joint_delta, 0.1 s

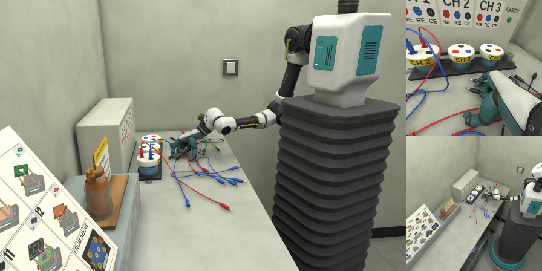R joints -6 16 98 -4 -49 70, 461 -341 11, 38 31 -87, 63 -78 0, 44, tips 16 6 119, 15 87 120, 7 43 74, -10 40 66, -22 39 60. Torso joints 452. Base. Camera 896 735 512, -42 -85 -33, -90 45 0

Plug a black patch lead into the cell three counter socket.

R490487508486502501499t500500500m499500500r500501500l500500500 B500500500
